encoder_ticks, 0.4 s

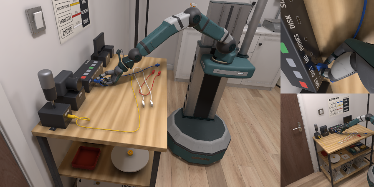R joints 62 54 72 4 172, 423 -717 43, 54 -84 -7, -13 0 -99, 0, tips 15 36 124, 16 58 125, 7 45 63. Torso joints 480. Base. Camera 1232 -415 525, -83 -8 -55, -12 99 5
2758,2666,2872,2092,4000,0,15,36,124,16,58,125,7,45,63,480,0,0,2048

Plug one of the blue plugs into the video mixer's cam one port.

2759,2677,2853,2094,3999,0,17,51,119,19,42,120,7,45,63,480,0,0,2048
